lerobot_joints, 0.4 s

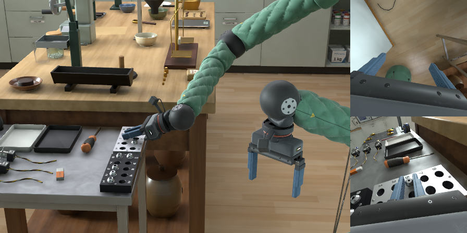R joints 14 55 -34 93 -16 -76 98, 746 -691 41, 49 -79 -38, -85 -53 0, 21. L joints 44 -2 -26 76 18 -116 29, 887 -11 175, 0 0 -100, 0 -100 0, 110. Torso joints 797. Camera 1829 565 797, -67 -64 -39, -69 73 -1
{"right_j1.pos": 13.7, "right_j2.pos": 55.0, "right_j3.pos": -33.7, "right_j4.pos": 92.9, "right_j5.pos": -16.1, "right_j6.pos": -76.0, "right_j7.pos": 98.2, "right_grip.pos": 19, "left_j1.pos": 43.7, "left_j2.pos": -2.0, "left_j3.pos": -26.0, "left_j4.pos": 76.5, "left_j5.pos": 18.2, "left_j6.pos": -116.1, "left_j7.pos": 29.0, "left_grip.pos": 100, "t1.pos": 797.0}

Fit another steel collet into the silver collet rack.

{"right_j1.pos": 13.6, "right_j2.pos": 55.4, "right_j3.pos": -33.2, "right_j4.pos": 93.7, "right_j5.pos": -15.5, "right_j6.pos": -76.2, "right_j7.pos": 98.0, "right_grip.pos": 32, "left_j1.pos": 43.7, "left_j2.pos": -1.9, "left_j3.pos": -26.0, "left_j4.pos": 76.7, "left_j5.pos": 18.2, "left_j6.pos": -116.2, "left_j7.pos": 29.0, "left_grip.pos": 100, "t1.pos": 797.0}
